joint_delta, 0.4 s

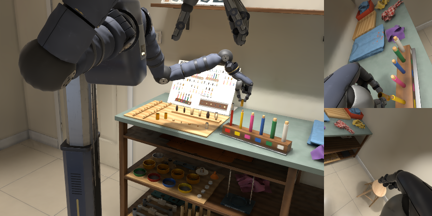R joints -49 80 105 116 98 -107 17, 316 -469 581, 0 0 -100, 100 0 0, 96, tips 15 -12 123, 21 106 124, 4 106 125, -13 107 122, -28 104 102. L joints 16 35 2 96 36 -75 0, 561 390 201, -1 -1 -100, -100 5 0, 1, tips 15 -35 125, 16 -58 126, 6 -44 67, -9 -41 59, -21 -41 54. Torso joints 851. Base. Camera 282 -1073 643, -7 94 -33, 100 9 3

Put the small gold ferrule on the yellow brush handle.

R500500500499500500500500 L511494492486497509495499t501493498i501507498m500500500r500500500l500500500 B500500500
